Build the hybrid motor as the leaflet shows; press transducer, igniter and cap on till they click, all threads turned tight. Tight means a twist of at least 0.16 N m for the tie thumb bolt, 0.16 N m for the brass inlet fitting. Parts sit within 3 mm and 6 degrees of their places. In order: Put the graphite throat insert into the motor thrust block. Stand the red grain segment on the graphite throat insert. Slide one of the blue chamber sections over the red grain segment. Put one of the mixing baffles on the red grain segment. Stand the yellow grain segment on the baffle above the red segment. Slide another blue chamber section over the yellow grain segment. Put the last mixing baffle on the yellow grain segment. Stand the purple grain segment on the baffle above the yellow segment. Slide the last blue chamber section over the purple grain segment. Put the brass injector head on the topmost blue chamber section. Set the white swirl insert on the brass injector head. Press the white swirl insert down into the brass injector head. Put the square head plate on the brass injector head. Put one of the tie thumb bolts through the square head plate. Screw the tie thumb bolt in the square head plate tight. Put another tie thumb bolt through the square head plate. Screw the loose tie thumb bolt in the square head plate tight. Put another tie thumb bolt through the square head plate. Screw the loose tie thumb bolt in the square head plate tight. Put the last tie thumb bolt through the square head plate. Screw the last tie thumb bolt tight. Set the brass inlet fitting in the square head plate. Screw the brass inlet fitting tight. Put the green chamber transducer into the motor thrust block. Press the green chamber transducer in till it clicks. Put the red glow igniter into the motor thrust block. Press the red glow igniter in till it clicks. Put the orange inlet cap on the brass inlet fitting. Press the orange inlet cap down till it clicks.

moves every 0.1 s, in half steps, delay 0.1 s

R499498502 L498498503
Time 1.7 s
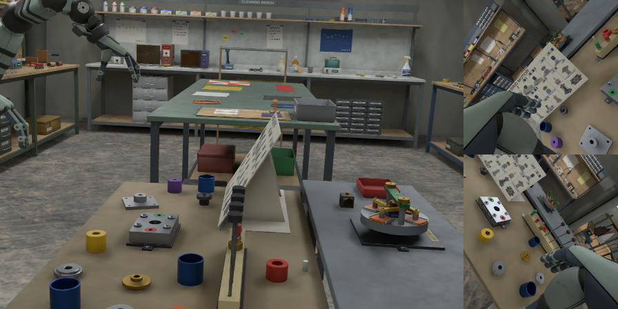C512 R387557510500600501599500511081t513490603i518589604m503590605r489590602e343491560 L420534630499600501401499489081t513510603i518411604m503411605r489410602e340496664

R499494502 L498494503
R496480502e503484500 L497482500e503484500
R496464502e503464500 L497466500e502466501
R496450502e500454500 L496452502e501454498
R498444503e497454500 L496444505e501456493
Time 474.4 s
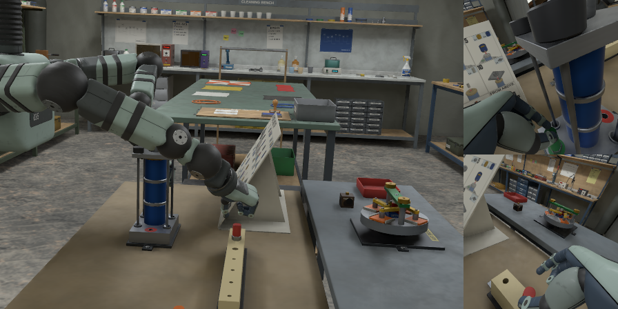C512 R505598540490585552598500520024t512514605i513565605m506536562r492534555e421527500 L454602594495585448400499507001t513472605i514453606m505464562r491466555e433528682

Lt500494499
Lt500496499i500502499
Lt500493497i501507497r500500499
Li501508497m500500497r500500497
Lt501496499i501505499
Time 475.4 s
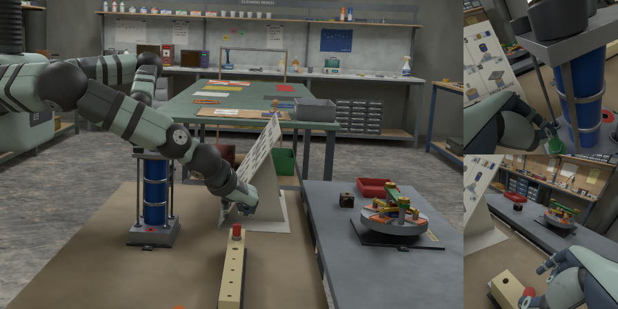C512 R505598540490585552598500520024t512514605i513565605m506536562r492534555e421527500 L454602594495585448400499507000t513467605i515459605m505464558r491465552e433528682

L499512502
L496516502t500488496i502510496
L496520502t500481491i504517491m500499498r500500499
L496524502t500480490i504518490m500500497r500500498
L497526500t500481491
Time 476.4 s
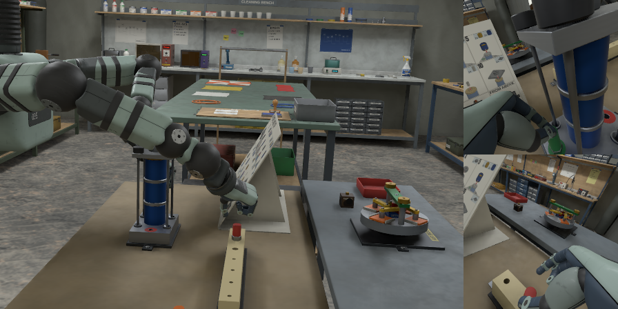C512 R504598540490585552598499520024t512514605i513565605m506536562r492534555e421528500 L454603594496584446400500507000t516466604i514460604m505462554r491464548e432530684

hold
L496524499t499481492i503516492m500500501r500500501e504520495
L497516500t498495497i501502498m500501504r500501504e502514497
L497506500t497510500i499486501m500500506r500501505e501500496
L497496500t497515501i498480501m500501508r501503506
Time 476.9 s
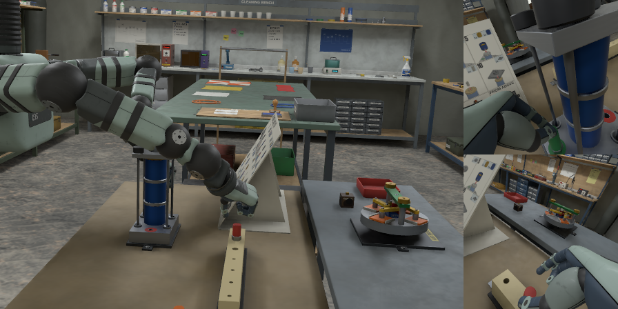C512 R505598540490585552598500520024t512514605i513565605m506536562r492534555e421528500 L454603594496585447400499507000t516467604i515460604m505463555r491464549e432531684

L496494499t497514501i498481501r500502506
L493492499t498511501i498486501r500501504
L493494499t499504500i499495500
Li500499500m500500501
Li500501500
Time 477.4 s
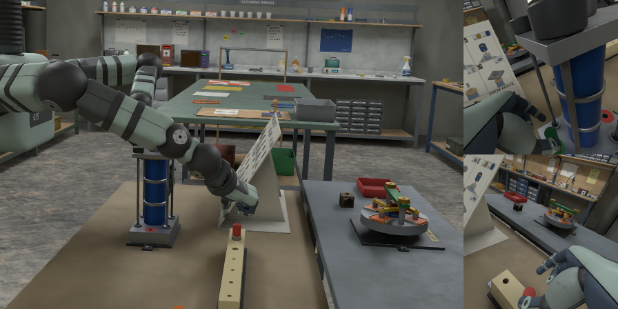C512 R505598540490585552598500520024t512514605i513565605m506536562r492534555e421527500 L454602594495585448400499507018t513482604i513439605m505463562r491466556e433529683

hold
L499506502
L499514502
L499518502
L499518502
L497514500
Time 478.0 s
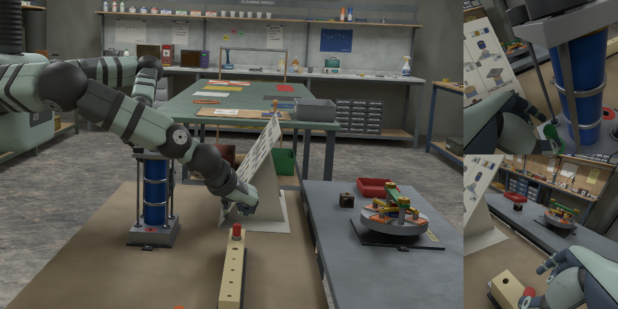C512 R505598540490585552598500520024t512514605i513565605m506536562r492534555e421527500 L454605594495585448400499507018t513482604i513440605m505464562r491466556e433531683

L497510500
L497506500
hold
hold
hold
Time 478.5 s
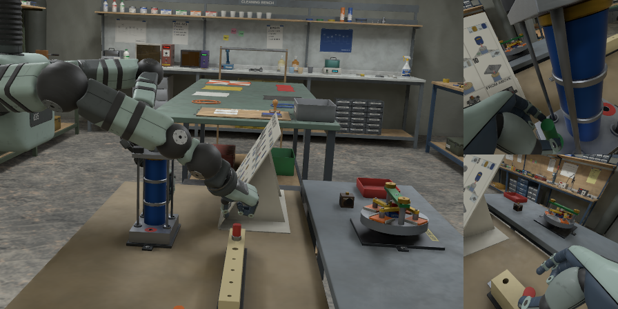C512 R505598540490585552598500520024t512514605i513565605m506536562r492534555e421527500 L454608594495585448400499507018t513482604i513440605m505464562r491466556e433533683

Lt500497500i500504500
Lt500495500i500506500
hold
Lt500496500i500506500
Lt500496500i500506500
Lt500496500i501506500
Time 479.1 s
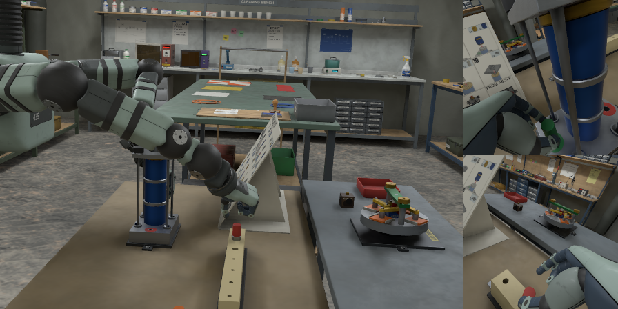C512 R505598540490585552598500520024t512514605i513565605m506536562r492534555e421527500 L454607594495585448400499507010t513477604i513446606m506463562r491466556e433533683

Lt500496500i500501499
Lt500498499i501506498
Lt501493498i502510497m500500498r500500498
Lt501489496i502515495m500500497
Lt501488496i502515495r500500497
Lm500500497
Lm500500497r500500498
L497496500r500500498
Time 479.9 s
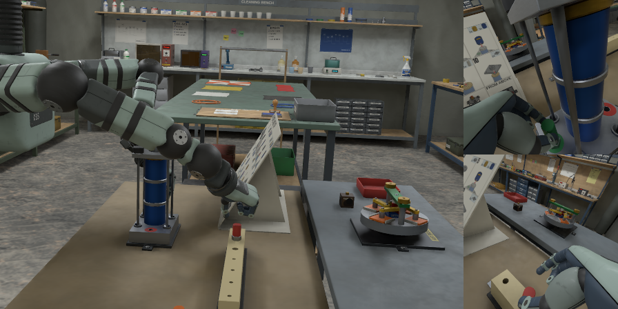C512 R505598540490585552598500520024t512514605i513565605m506536562r492534555e421527500 L454608594495585448400499507006t513474604i513448605m506463559r491466553e433533683

L497494500m500500497r500500498
hold
L497494500m500500497r500500498
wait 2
Lm500499498r500499498
L496494502
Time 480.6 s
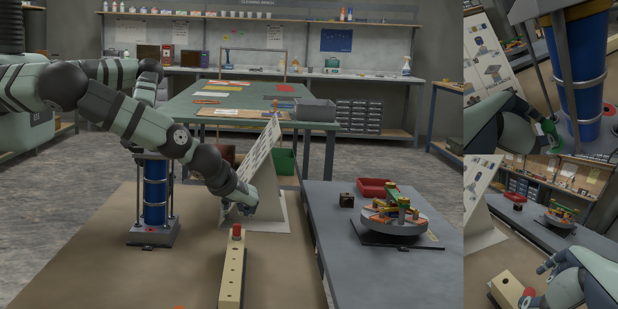C512 R505598540490585552598500520024t512514605i513565605m506536562r492534555e421527500 L454607594495585448400499507007t512474604i513448606m506463553r491465548e433533683

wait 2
R497508500t500503500i500497500 L497496500t501494499i501507498
R496520502t500505500i500495500 L497498500t500501500i500501500
R496530502 Li500499500
R496530502t500505500i500495500 L498498503
R497524500t500504500i500495500 Lt500501500i500500499
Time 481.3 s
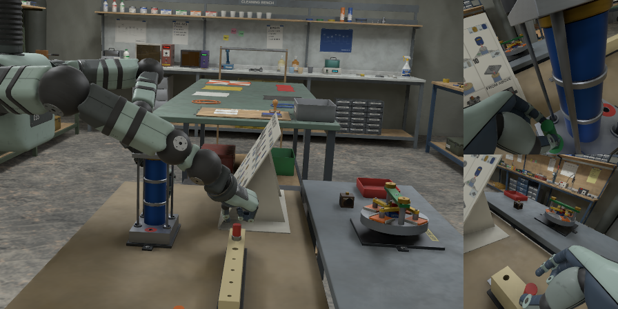C512 R505602540490585552598500520018t513518605i513561605m506536562r492534555e422530500 L454607594496585448400499507009t512476604i513446606m506462553r491465548e433533683

R497516500t500504500i500495500 L497494500i500499500
Rt500505500i500495500 L497474500508500499500t500505500i500495500m500500501r500500501
Rt500505500i500495500 L497448500517500498500t500509500i500490499m500502503r500501504
R497498500t500505500i500495500 L498420506522500497500t501507500i500492499m500502506r500501505
Rt500505500i501495500 L499404520524500499500i500496500m500501506r500501505
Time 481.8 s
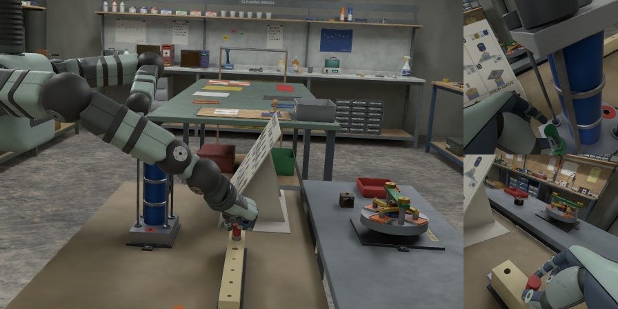C512 R505606540490585552598500520009t513524605i513554605m506536562r492534555e422532501 L454602594496588453400499507015t512480604i513441606m506463554r491465549e434525679

Rt500504499i501496499 L506408538522500497500m500500505r500500504e470416502
Rt500509497i501491497m500500498r500500498 L514428557521500499500m499499504
Rt501513495i502487495m500500497 L526464577521500499500r500500502
Rr500500497 L536496590521500499500
Rt501514496i502487496m500500497 L541516596523500500500m500500501
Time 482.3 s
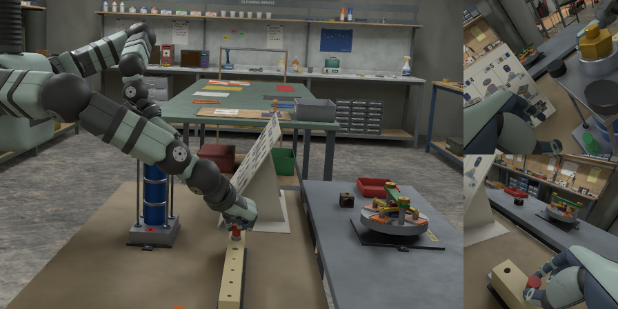C512 R504606540490585552598500520006t512525604i513552605m506536561r492534554e422533501 L458583606498596472400500507021t513484604i513437606m505463561r491466555e427506680

Rm500500497r500500498 L541522594524500499500
Rr500500498 L533524580522502497500e488524534
L526524567522502497500
Rt502513496m500500497r500500498 L520524546520500498500
R498494499 L510518526517500498500
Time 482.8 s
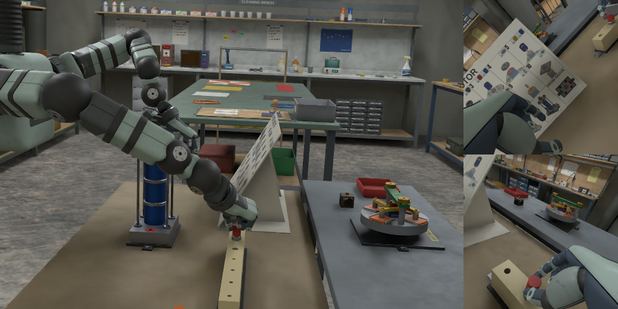C512 R505606540490585552598500520006t512526604i513552606m506536557r492534551e422532501 L468589629499600492400500508021t513484604i513437606m505464562r491466555e422511691

R498474499500504500500r500500498 L503510510511500499500
R496448499500506500500m500501498r500501498e486474486
R488422498500508500500e479456481
R477410497500508500500e472442478
R445436489500508500500e452450457
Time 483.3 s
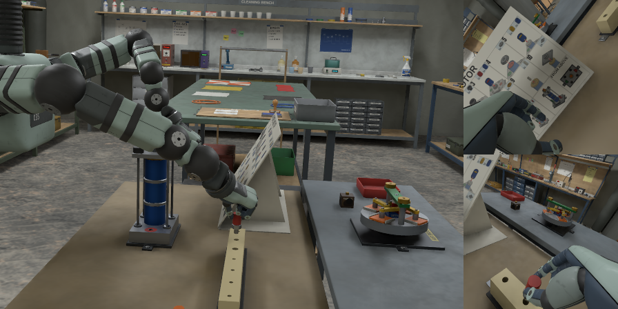C512 R504597540492585552599500516006t513526604i513552606m506537553r492535548e419527498 L470592633500600500400500508021t513484604i513437606m505464562r491466555e423511689

R411478480500508500500r499501499e432470438
R394506480500508500500e423488433
R392516485500508500500e425502440
R393520502500506500500e432510451
R396522525500506500500e441514461
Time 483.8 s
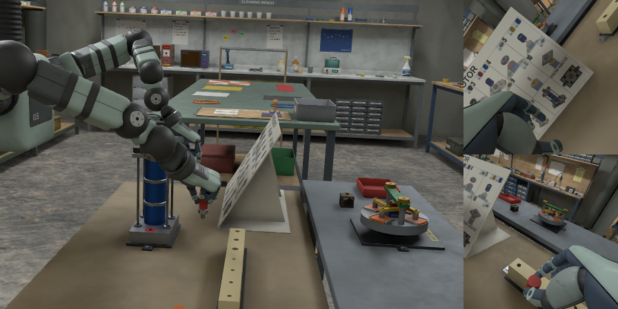C512 R483591536496585553600499508006t513526604i513552606m506538553r491536547e401519483 L469592632500600500400500508021t513484604i513437606m505464562r491466555e423511689

R407522549499508502500e466512478
R420520569499508502500e495508496
R431522583500506500500e521504509
R442524589502506501500e544504522
R452530580502508501500e555504531
